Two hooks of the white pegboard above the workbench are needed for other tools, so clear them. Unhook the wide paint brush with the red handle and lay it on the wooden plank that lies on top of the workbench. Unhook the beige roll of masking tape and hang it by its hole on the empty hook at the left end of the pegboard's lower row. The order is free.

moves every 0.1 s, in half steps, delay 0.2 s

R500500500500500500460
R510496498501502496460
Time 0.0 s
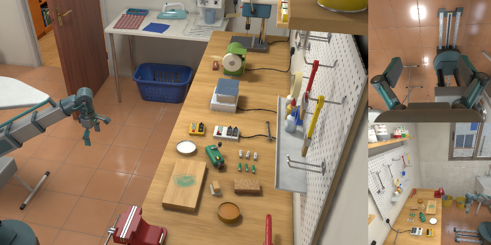C536 R393770585501600500478500402096e370724581

R525490492505504491460
R548478485508506481460
R569468479512508473460
R586460474515512466463
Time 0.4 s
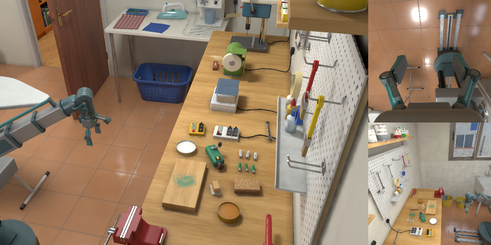C536 R395769584504600501477502403076e371724580

R595456472516514461500
R601456469517514460500
R603454468517514460500
R603454468519514458500
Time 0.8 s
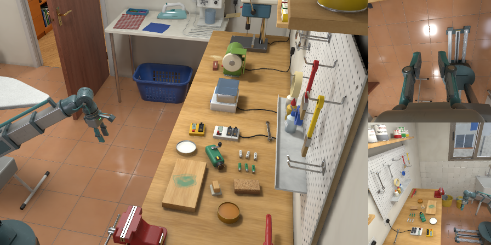C536 R409763580522597508473514405032e373720574

R603452468517514457500
R601452469517514457500
R601452469516514459500
R602452470517514460500
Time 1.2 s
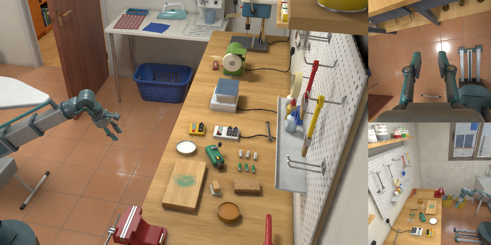C536 R426755575545588514470530409032e377717566

R602452467519514458500
R599454470517514460500
R595456469517514460500
R581460473515512466500
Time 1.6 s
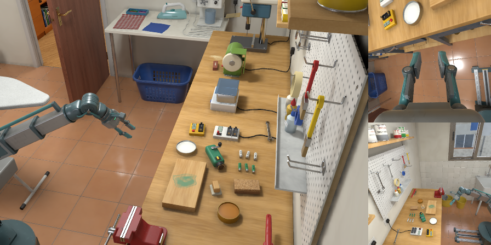C536 R442748569565574518472545415032e382716560

R563468479512510473500
R541478487507506482500
R522490492
hold
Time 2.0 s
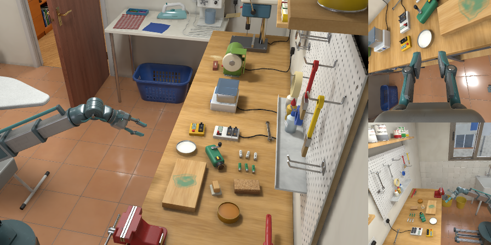C536 R455741565578560518476556421032e388718555

hold
R500500500
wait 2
R500494500
R500486500e500486500
R500476500e500476500
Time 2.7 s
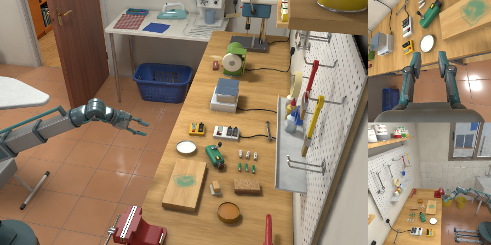C536 R457741564580557518477557421032e389719554

R500464500
R500466500
Re500478500
R500488500e500488500
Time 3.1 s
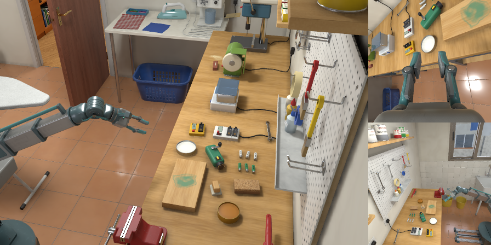C536 R457737564580557518477557421032e389715554

R500492500e500490500
R500476500e499474502
R500458500e500458500
R500446500e500446500
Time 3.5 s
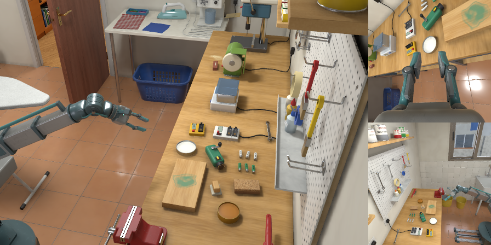C536 R457734564580557518477557421032e389712554

R500446500e500446500
R500452500e500452500
R500460500e500460500
R500466500e500466500
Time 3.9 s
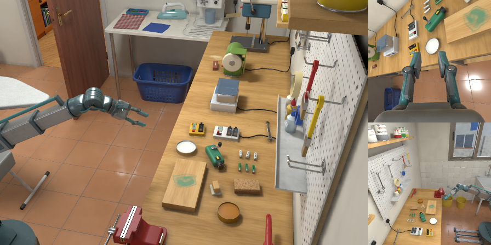C536 R457727564580557518477557421032e389705554

R500466500e500466500
R500464500e500464500
R500462500e500462500
R500462500e500462500
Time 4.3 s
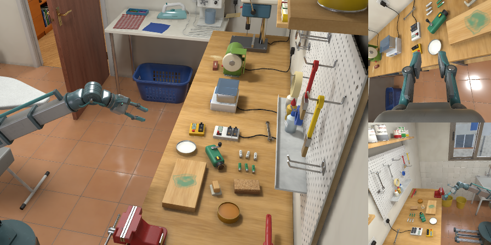C536 R457720564580557518477557421032e389699554

R500462500e500462500
R500460500e500460500
R500460500e500460500
R500460500e500460500
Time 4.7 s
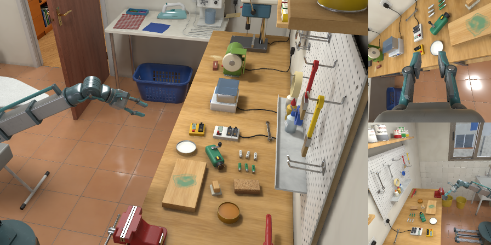C536 R457714564580557518477557421032e389692554

R500460500e500460500
R500460500e500460500
R500460500e500460500
R500460500e500460500
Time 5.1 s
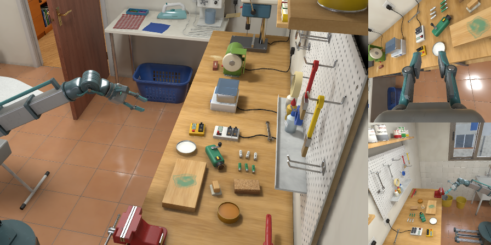C536 R457708564580557518477557421032e389686554

R500460500e500460500
R500460500e500460500
R500460500e500460500
R500458500e500458500
